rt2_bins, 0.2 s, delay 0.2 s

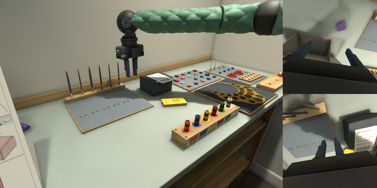R 881 -183 109, -6 0 -100, -1 -100 0, 26. L 818 334 237, 0 0 -100, 0 -100 0, 110. Base. Camera 297 182 349, 73 -52 -45, -58 -81 -1

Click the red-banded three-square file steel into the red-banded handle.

0 145 131 123 127 124 128 195 128 128 128 128 128 128 0 128 128 128
